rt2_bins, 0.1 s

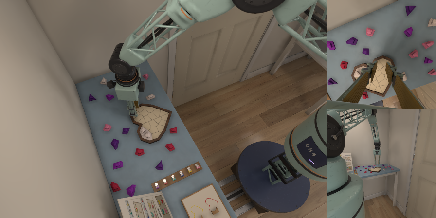R 759 -535 84, 0 1 -100, -49 -87 0, 36. Base. Camera 860 -7 986, -22 -45 -87, -90 43 1

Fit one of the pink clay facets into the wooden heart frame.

0 128 109 128 127 128 154 203 128 128 128
